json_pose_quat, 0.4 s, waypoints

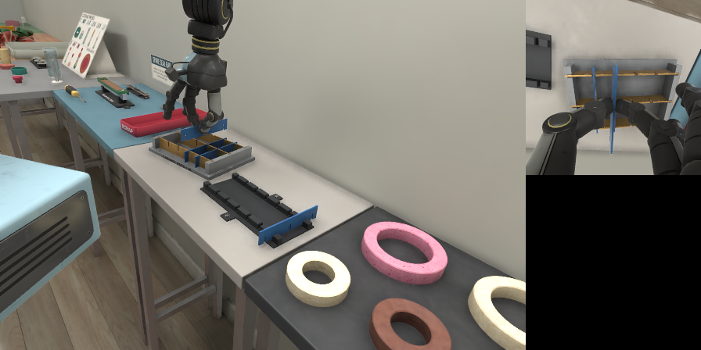R 657 -16 986, 7 10 -99, 43 90 12, 0, tips 0 -10 175, 30 95 176, 0 9 177, -30 95 176. Camera -64 -345 1262, 87 19 -46, 26 -96 8
{"arm": {"position": [0.657, -0.016, 0.986], "rotation": [0.021, 0.222, 0.973, 0.056], "gripper": 0.000, "thumb": [0.000, -0.010, 0.175], "index": [0.030, 0.095, 0.176], "middle": [0.000, 0.009, 0.177], "ring": [-0.030, 0.095, 0.176]}}

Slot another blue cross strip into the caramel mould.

{"arm": {"position": [0.690, 0.020, 0.967], "rotation": [0.023, 0.203, 0.977, 0.056], "thumb": [0.000, 0.004, 0.168], "index": [0.030, 0.094, 0.176], "middle": [0.000, -0.015, 0.164], "ring": [-0.030, 0.096, 0.176]}}
